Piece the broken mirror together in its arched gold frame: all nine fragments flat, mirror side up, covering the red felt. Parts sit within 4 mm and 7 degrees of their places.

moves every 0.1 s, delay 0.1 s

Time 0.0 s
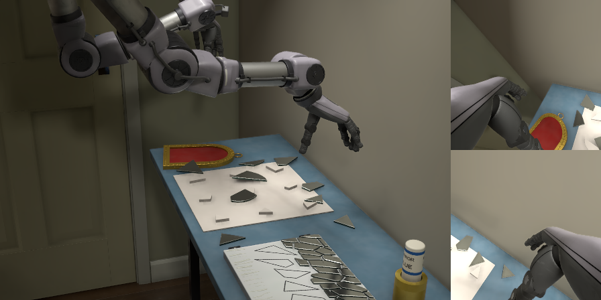C522 R556630583500600500596500529096t515488623i526605624m505606625r484606622l460602603e472564523 L489598664504600502477503403096t515512623i526395624m505394625r484394622l460398603e412580607

hold
Lm500502500
Lm500519499r501511501l500502501
Lm500544485r504542494l505524507
Lm500555462r505563467l511553495
Li500501500m500540457r503549448l512560467
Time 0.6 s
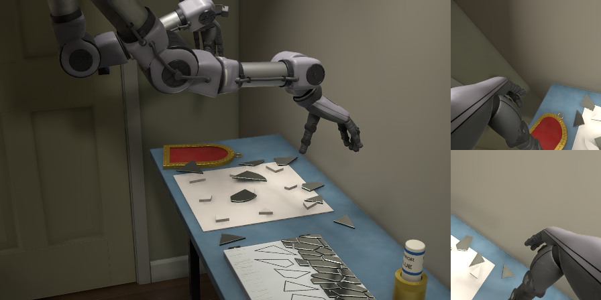C522 R556630583500600500596500529096t515488623i526605624m505606625r484606622l460602603e472564523 L489598664504600502477503403085t515512623i526395624m505429617r487425620l464414609e412580607

Lm500517470r501521458l507537454
Lr500503480l501509467
Li500499500m500501494r500501493l499498485
Li500501501m500500495r500500495l500499494
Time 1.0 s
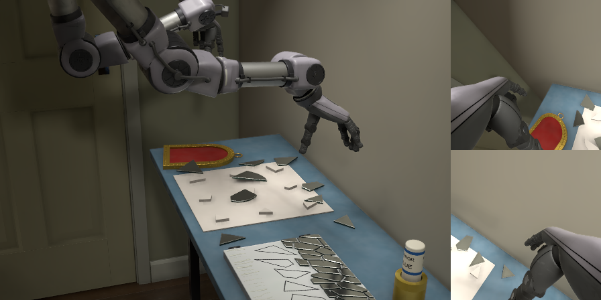C522 R556630583500600500596500529096t515488623i526605624m505606625r484606622l460602603e472564523 L489598664504600502477503403071t515512623i526395624m505457578r489461570l473462563e412580607

R499502494500501500500 L496505500499497500500t500497501i499508501l500500496
R498506486499502499500 L490512500496492500500t500493501i499512501
R496510478499503498500 L480522501494485500500t500490501i499512500
R497507484 L472529502493479500500t500489500i499510495
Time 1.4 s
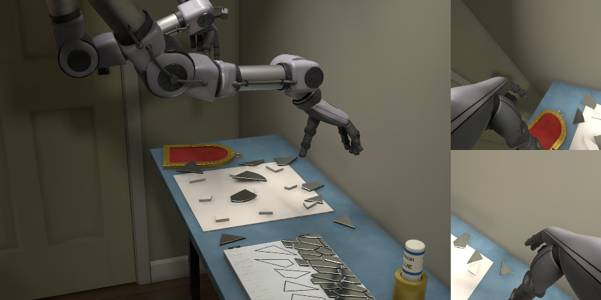C522 R556631579501600499596499527096t515488623i526605624m505606625r484606622l460602603e471565522 L486601664504600499485499401061t515507624i525406626m505457574r489460566l473462559e411580607

L476525501494482500500t500490498i499510491
L488512501t500490493i500505493
Lt500492492i500504493
L500500499500500500500t500495493i500503495
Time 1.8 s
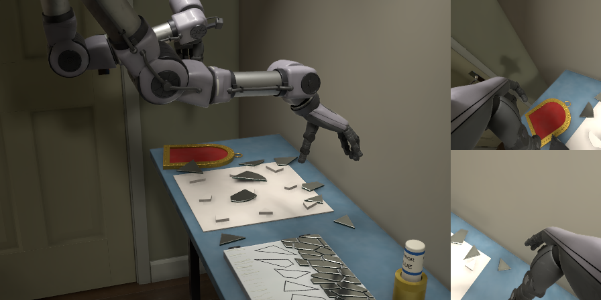C522 R555632576502600499597498526096t515488623i526605624m505606625r484606622l460602603e468568519 L479609664505600493505493400041t515493620i524417617m505457574r489460566l473462559e406580609

Lt500496493
L500500500t500496500i500503500r500500499
L499501501500499500500t500499499i500500499
L494506501499495500500t500499498
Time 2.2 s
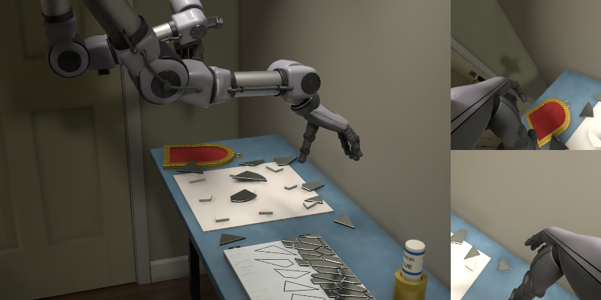C522 R555632576502600499597498526096t515488623i526605624m505606625r484606622l460602603e468568519 L478609664505600493506493400033t515487615i524421614m505457574r489460566l473462559e405580609

L484514501497488500500t500500497i500499499
L472522501496481501500r500500501
L462528502496475502500
L455531503498470503500
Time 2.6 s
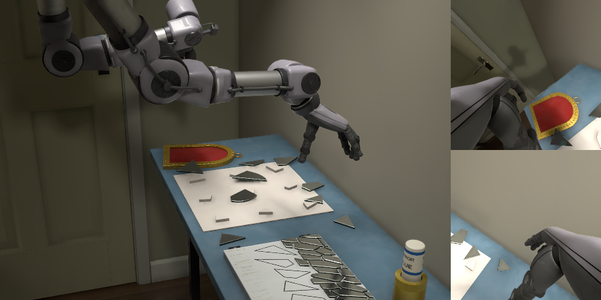C522 R555632576502600499596498526096t515488623i526605624m505606625r484606622l460602603e468568519 L468618665506599490531488406034t516487612i524420612m505457574r489460566l473462559e399580611

L448531504500467504500
L446527505502467505500
L448522505504469505500
L456515504505475505500
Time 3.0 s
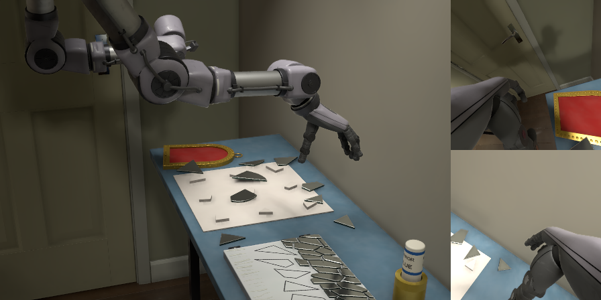C522 R555632576502600499596499526096t515488623i526605624m505606625r484606622l460602603e468568519 L446629667504600495571493430034t516487612i524420612m505457574r489460566l473462559e389578614

L466511502505481505500
L480505501503489503500
L493502500
L499500501500499501500
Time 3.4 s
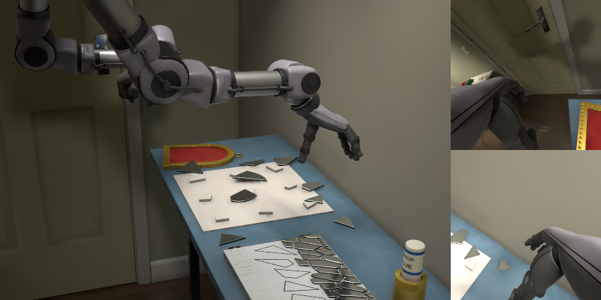C522 R555632576502600499596498526096t515488623i526605624m505606625r484606622l460602603e468568519 L436632668500600500583500444034t516487612i524420612m505457574r489460566l473462559e385578615

L501500500
hold
hold
hold
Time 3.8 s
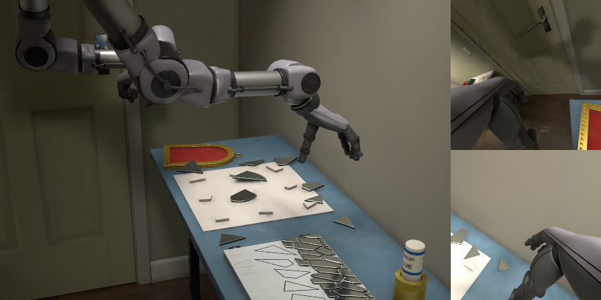C522 R555632576502600499597498526096t515488623i526605624m505606625r484606622l460602603e468568519 L436632668500600500583500444034t516487612i524420612m505457574r489460566l473462559e385578615

B500501497
B499503489
B498506478
B498509466
B497513455
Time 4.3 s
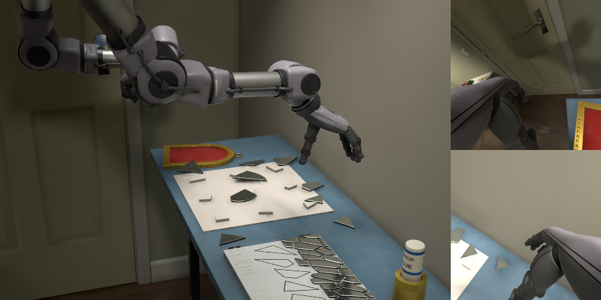C522 R556632571502600499598498522096t515488623i526605624m505606625r484606622l460602603e466568518 L441632668500600500580500441034t516487612i524420612m505457574r489460566l473462559e389578618

B496516444
B496518435
R500500500 B496520429
B496521424
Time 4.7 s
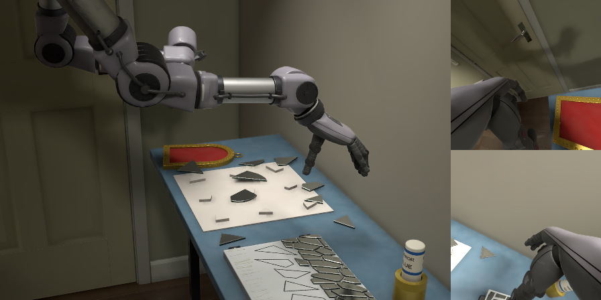C522 R556632552502600499600499505096t515488623i526605624m505606625r484606622l460602603e458568514 L459632666499600500569500428034t516487612i524420612m505457574r489460566l473462559e400578627

B495522421
B495522421
B496522422
B496522423
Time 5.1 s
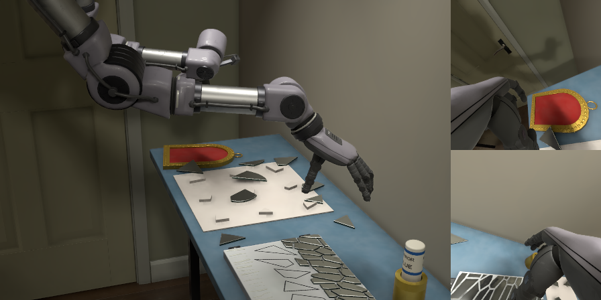C522 R551632526501600499598498482096t515488623i526605624m505606625r484606622l460602603e447568512 L483632660499600500551501414034t516487612i524420612m505457574r489460566l473462559e417578635

B496520428
B496518435
B496516443
B497514451
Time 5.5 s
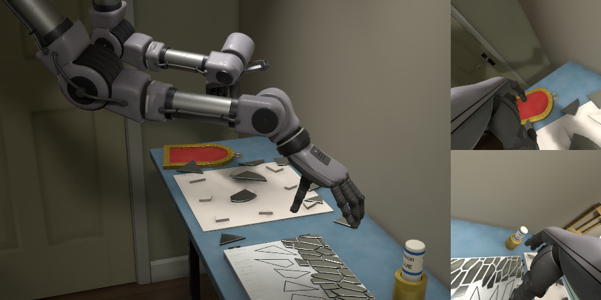C522 R542632504501600498593498462096t515488623i526605624m505606625r484606622l460602603e437568512 L503632649499600500532501405034t516487612i524420612m505457574r489460566l473462559e433578638

B498510463
B498507474
B499504486
hold
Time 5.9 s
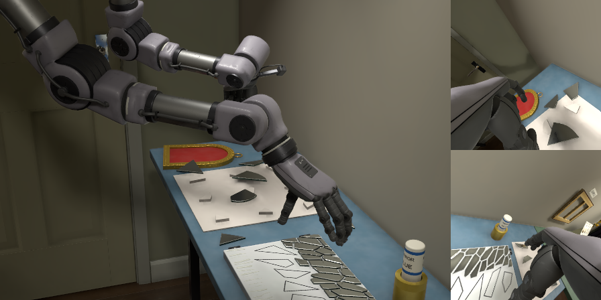C522 R537632494501600498588498453096t515488623i526605624m505606625r484606622l460602603e434568513 L512632643500600500523500403034t516487612i524420612m505457574r489460566l473462559e439578639

hold
hold
hold
hold
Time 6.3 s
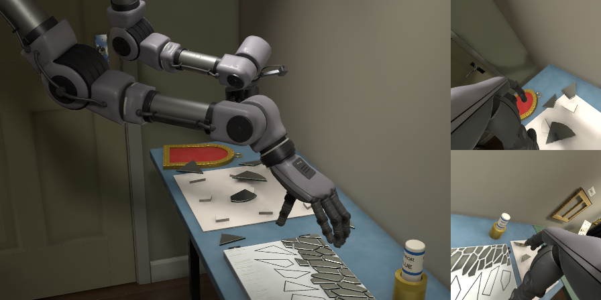C522 R536632494501600498588498453096t515488623i526605624m505606625r484606622l460602603e433567513 L512632642500600500522500402034t516487612i524420612m505457574r489460566l473462559e439578639

hold
R500504500e500504500 L500504500e500504500
R500512500e500512500 L500512500e500512500
R500520500e500519500 L500520500e500519500
R500525500e501521499 L500525500e500522499
R500526500e501521499 L500526500e500522498
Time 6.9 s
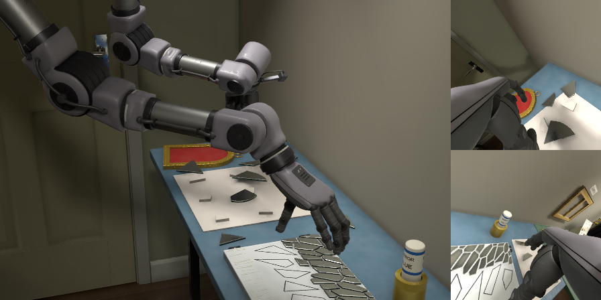C522 R536639494501600498588499453096t515488623i526605624m505606625r484606622l460602603e434574512 L512638642500600500522500402034t516487612i524420612m505457574r489460566l473462559e439584638

R500523499e500520499 L500523500e500521499
R500521500e500521500 L500521500e500521500
R500520500e500521500 L500520500e500521500
R500521500e500521500 L500520500e500521500
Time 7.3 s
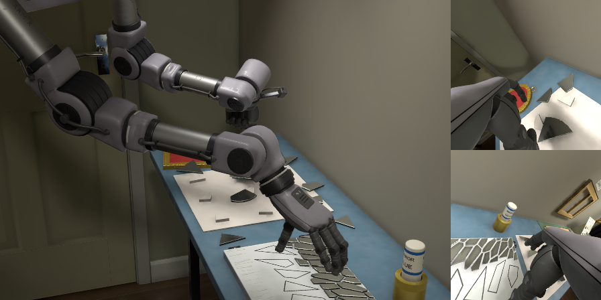C522 R536647494501600498588498453096t515488623i526605624m505606625r484606622l460602603e434581512 L512647642500600500522500402034t516487612i524420612m505457574r489460566l473462559e439591638

R500520500e499522501 L500519500e500521501
R500513500e498522502 L500514500e500520502
L500506500
hold
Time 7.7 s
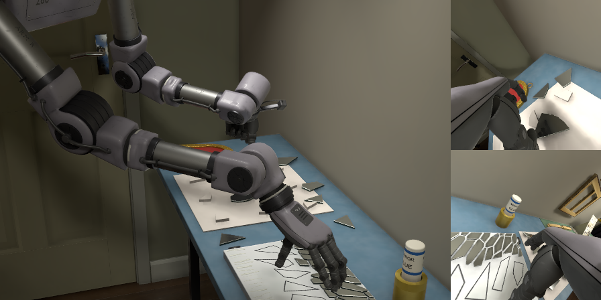C522 R536655494501600498588498453096t515488623i526605624m505606625r484606622l460602603e433591513 L512655642500600500522500402034t516487612i524420612m505457574r489460566l473462559e439601639

hold
hold
hold
R496501490499501500500 L500498500
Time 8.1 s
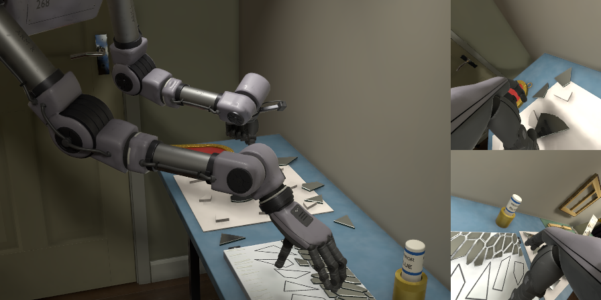C522 R536655494501600498588498453096t515488623i526605624m505606625r484606622l460602603e433590513 L512655642500600500522500402034t516487612i524420612m505457574r489460566l473462559e439601639

R493501479497502500500 L500499500
R487501467495503499500 L500514502500500503500
R484499460493504499500 L500532503499500506500
R480498454492504499500 L501540503498499508500
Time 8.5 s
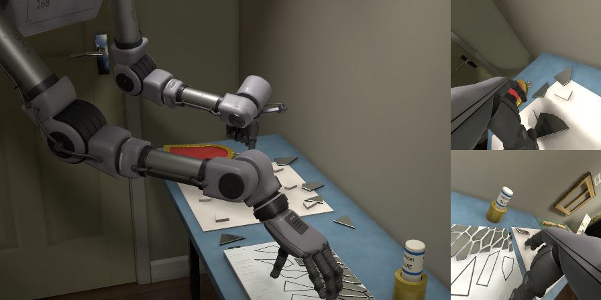C522 R531655481501600491586494449096t515488623i526605624m505606625r484606622l460602603e429593509 L512661643495600500522501402034t516487612i524420612m505457574r489460566l473462559e441601637

R479497453492504499500 L501537503498499508500
R477495452491504499500 L501528502499500506500
R477493455491504499500 L499517501
R476487460491503497500 L499508500
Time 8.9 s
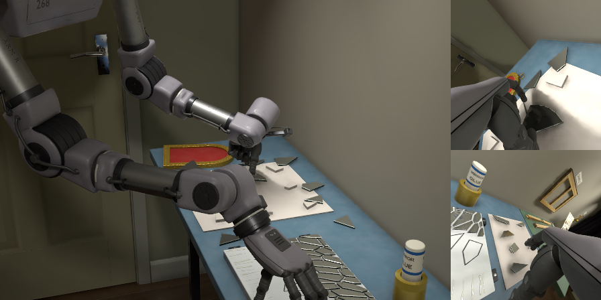C522 R522653461502598479583487446096t515488623i526605624m505606625r484606622l460602603e421597502 L512673644487599498522501403034t516487612i524420612m505457574r489460566l473462559e447602633

R476480469491502495500
R476468487492502492500
R475460504493501489500
R470459515494500488500
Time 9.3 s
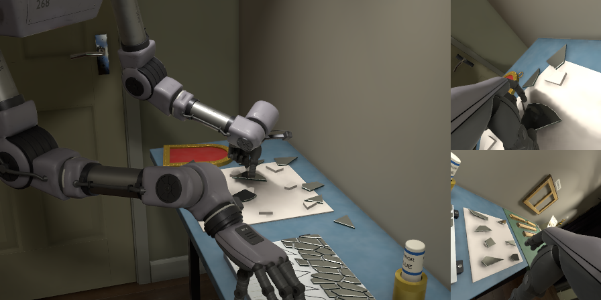C522 R512640454513594468579471446096t515488623i526605624m505606625r484606622l460602603e406602503 L512674644487599498522501403034t516487612i524420612m505457574r489460566l473462559e446602632

R466464518494500489500
R462470519496500492500
R457477521497500494500
R454487521
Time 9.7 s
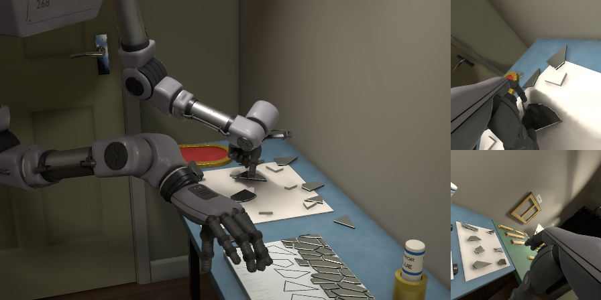C522 R496626462525589462574457449096t515488623i526605624m505606625r484606622l460602603e386605512 L512674644487599498522501403034t516487612i524420612m505457574r489460566l473462559e446602632

R452496520499500501500
R450504516498499504500
R450510512497498506500
R450515511498498508500 L500500500
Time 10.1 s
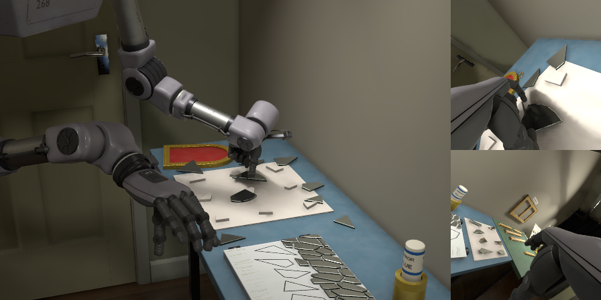C522 R475627469522589459577459451096t515488623i526605624m505606625r484606622l460602603e365602519 L512674644487599498522501403034t516487612i524420612m505457574r489460566l473462559e446602632

R452517512499498509500
R456518512500497510500
R458517512500497509500
R466514510500498508500
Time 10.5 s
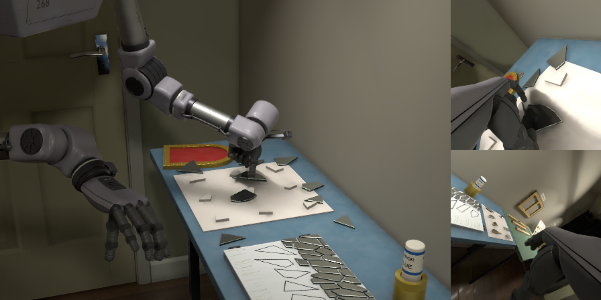C522 R455634474512590459584469455096t515488623i526605624m505606625r484606622l460602603e348595520 L512674644487599498522501403034t516487612i524420612m505457574r489460566l473462559e446602632

R477509507500499505500
R488505504500499503500
hold
hold
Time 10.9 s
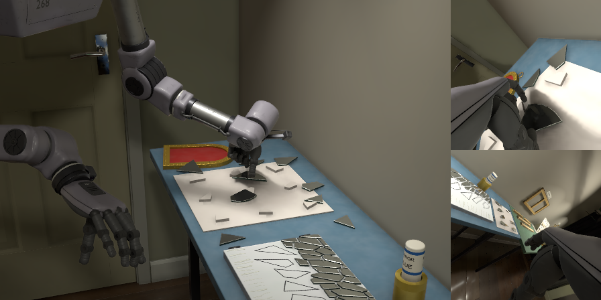C522 R449636476508591459586473456096t515488623i526605624m505606625r484606622l460602603e343593520 L512674644487599498522501403034t516487612i524420612m505457574r489460566l473462559e446602632

hold
L500503500
L500505500
L499506500
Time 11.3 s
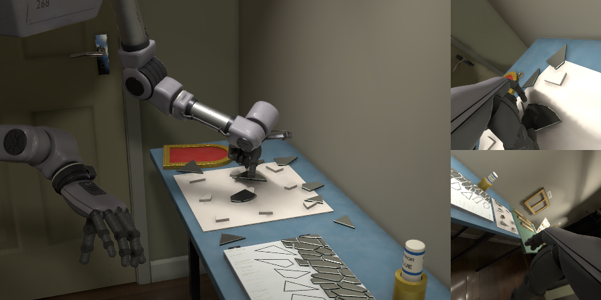C522 R449636476508591459586473456096t515488623i526605624m505606625r484606622l460602603e343593520 L512674644487599498522501402034t516487612i524420612m505457574r489460566l473462559e447602632

L499505500
hold
hold
hold
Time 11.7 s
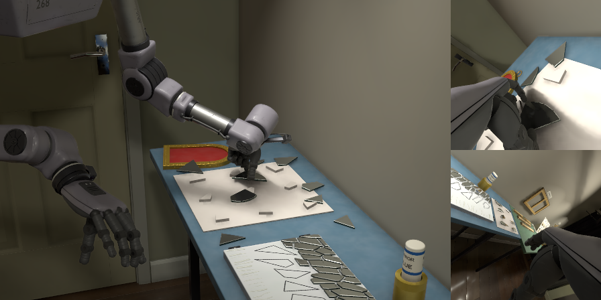C522 R449636476508591459586473456096t515488623i526605624m505606625r484606622l460602603e343593520 L512676644487599498522501403034t516487612i524420612m505457574r489460566l473462559e447602632

hold
L500501499t500497496i500504497
L501501499500501499500t500495496i500505497
Li500505498
L500500500501499500500t500498501i500502500r500500499
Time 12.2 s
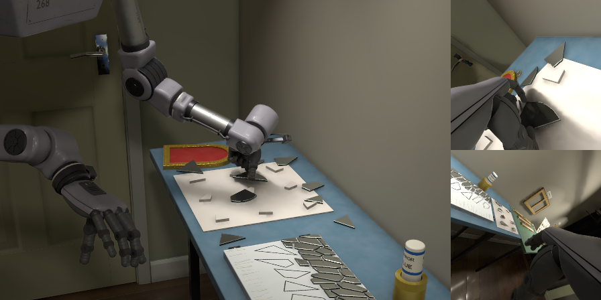C522 R449636476508591459586473456096t515488623i526605624m505606625r484606622l460602603e343593520 L512676644488599498521501402030t515484609i524422610m505457574r489460566l473462559e446602631

L500500500501499500500t500496501i499505499m500500498r500500498l500500498
Lt501493499i500508498m500500497r500500497
Li499508497m500500497r500500497l500500497
L499500500t501491497i499509497m500500497r500500497
L500498500m500500497r500499498l500499498
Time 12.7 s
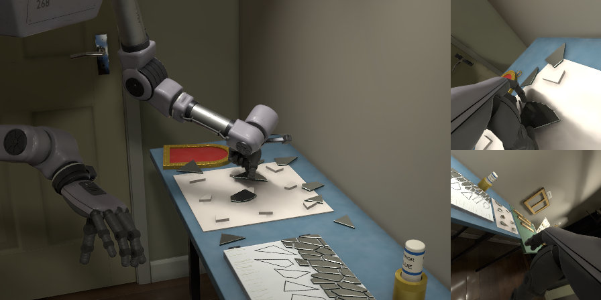C522 R449636476508591459586473456096t515488623i526605624m505606625r484606622l460602603e343593520 L512676644488599499522501403030t515484609i524423610m505457571r489460563l473462557e447602631

L500495500t501490498i499510497r500499498
L501492501
L501491501t502488497i499511496m500499498r500499498l500500499
L501494500
